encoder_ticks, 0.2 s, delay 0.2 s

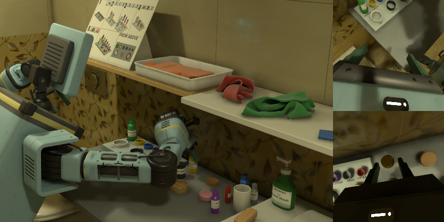R joints 121 48 -76 99 66 -81 50, 651 -264 68, 50 0 -86, 1 -100 0, 52. L joints 94 82 -14 139 119 -83 8, 354 256 206, 35 -51 -79, -82 -58 0, 110. Torso joints 264. Base. Camera -514 -1551 832, 60 74 -31, 78 -63 0
3428,2593,1185,3176,2796,1121,2611,52,3123,2985,1887,3634,3402,1105,2141,110,264,0,0,2048

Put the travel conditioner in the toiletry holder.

3407,2580,1179,3149,2775,1147,2603,52,3122,2987,1887,3634,3403,1107,2140,110,264,0,0,2048
